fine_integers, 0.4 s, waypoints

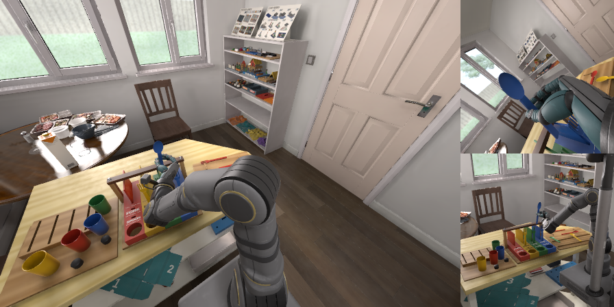R 529 74 266, 98 20 6, 21 -98 -6, 10, tips 12 27 105, 18 50 106, 4 50 105. Base. Head -33 39. Camera 11 112 661, 65 -43 -63, -55 -83 0
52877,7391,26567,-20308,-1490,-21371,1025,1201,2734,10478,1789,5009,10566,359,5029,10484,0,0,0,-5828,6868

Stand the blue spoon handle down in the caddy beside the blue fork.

48985,4393,23440,-23798,1213,-21438,0,1244,3234,10441,1757,4813,10519,370,4798,10391,3,-12,0,-5828,6868
